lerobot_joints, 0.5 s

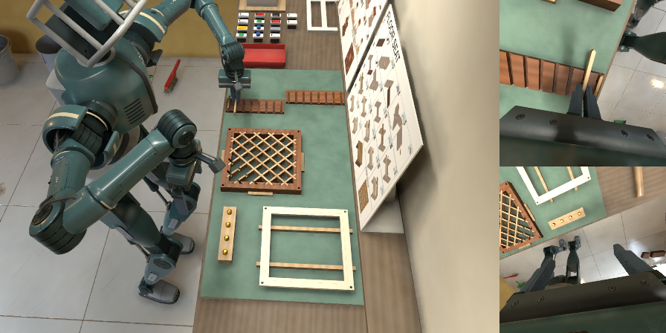R joints 128 66 -98 113 -65 108 -130, 360 -298 1188, 0 0 -100, 0 -100 0, 110. L joints 71 78 -90 129 -105 79 -29, 323 308 906, 0 1 -100, -99 -14 0, 5. Torso joints 431. Base. Camera 638 -868 2057, -14 60 -79, 98 20 -2
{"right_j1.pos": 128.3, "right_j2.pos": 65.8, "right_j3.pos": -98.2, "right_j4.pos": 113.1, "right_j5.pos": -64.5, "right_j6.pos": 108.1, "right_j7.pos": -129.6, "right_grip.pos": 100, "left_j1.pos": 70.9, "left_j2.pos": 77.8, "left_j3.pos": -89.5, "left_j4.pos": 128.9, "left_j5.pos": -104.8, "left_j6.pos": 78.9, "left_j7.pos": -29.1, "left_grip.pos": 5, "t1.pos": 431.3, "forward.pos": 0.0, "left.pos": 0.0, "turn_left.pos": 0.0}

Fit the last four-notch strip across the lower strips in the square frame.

{"right_j1.pos": 128.3, "right_j2.pos": 65.8, "right_j3.pos": -98.2, "right_j4.pos": 113.1, "right_j5.pos": -64.5, "right_j6.pos": 108.1, "right_j7.pos": -129.6, "right_grip.pos": 100, "left_j1.pos": 74.9, "left_j2.pos": 57.9, "left_j3.pos": -88.9, "left_j4.pos": 126.0, "left_j5.pos": -103.2, "left_j6.pos": 85.7, "left_j7.pos": 0.8, "left_grip.pos": 0, "t1.pos": 431.3, "forward.pos": 0.0, "left.pos": 0.1, "turn_left.pos": 0.0}
